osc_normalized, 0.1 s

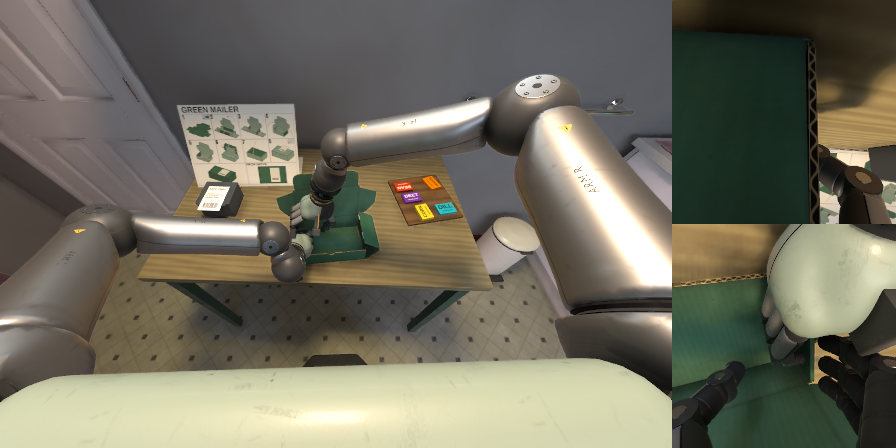R 532 69 900, 8 28 -96, -5 96 28, 68, tips 0 -46 145, 23 39 147, 0 40 147, -23 40 147. L 537 109 837, 76 4 -65, -4 100 0, 3, tips 0 15 143, 23 -7 145, 0 -6 144, -23 -5 143. Base. Camera 128 0 1459, 59 -2 -80, -3 -100 0

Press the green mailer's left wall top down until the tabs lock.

[-0.001, 0.000, -0.028, 0.003, 0.020, -0.003, -0.04, 0.000, 0.028, -0.003, 0.000, -0.018, -0.003, 0.000, -0.017, -0.003, 0.000, -0.017, -0.003, 0.000, 0.000, 0.000, 0.000, 0.000, 0.000, 1.00, 0.000, 0.000, 0.000, 0.000, 0.000, 0.000, 0.000, 0.000, 0.000, 0.000, 0.000, 0.000, 0.000, 0.000, 0.000]
